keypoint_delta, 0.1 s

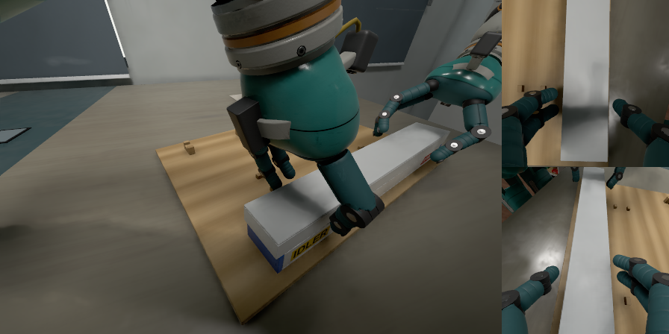R 262 138 278, -63 69 -37, -63 -17 76, 70, tips 0 -42 145, 12 42 146, -12 48 146. L 61 143 153, 30 93 20, 54 1 -84, 68, tips 0 43 145, 12 -42 146, -12 -41 146. Base. Head -12 35. Camera 208, 0 57 82, 100 0 0

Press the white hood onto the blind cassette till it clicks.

R507469504503502497497501504t500498500i500503500m500496500 L496470497502500497497500505t500501500i500499500m500499500 B500500500 E499500
